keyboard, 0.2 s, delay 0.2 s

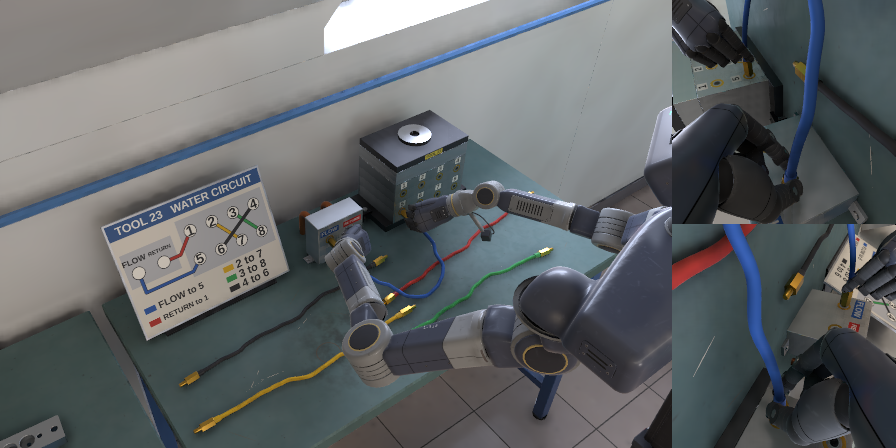R 203 1168 1326, -41 59 70, -81 12 -57, 0, tips 16 36 124, 17 56 126, 6 44 67, -10 40 59, -21 40 54. L 8 1142 1190, -52 59 62, -82 -12 -57, 0, tips 16 -35 124, 18 -56 125, 6 -44 69, -10 -41 61, -21 -40 55. Base. Camera 1220, 0 67 75, 100 0 0

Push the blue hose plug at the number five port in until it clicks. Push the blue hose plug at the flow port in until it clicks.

R> a2 r1 w7 middle 0 0 -1 L> a6 r1 w5 middle 0 0 -1 ring 0 0 -1 little 0 -1 -1
